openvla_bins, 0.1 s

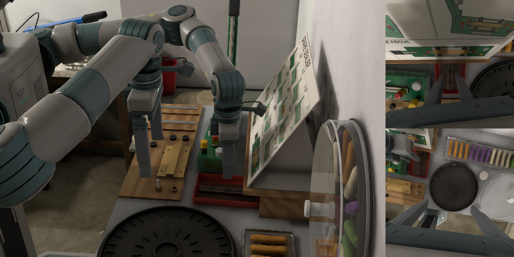R -89 51 1011, 3 85 53, -10 53 -84, 128. L 95 112 1288, 3 84 54, 0 54 -84, 34. Base. Camera 870, -3 -85 -53

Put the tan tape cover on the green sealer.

128 128 128 128 128 128 255 121 120 130 128 116 120 68 128 128 128
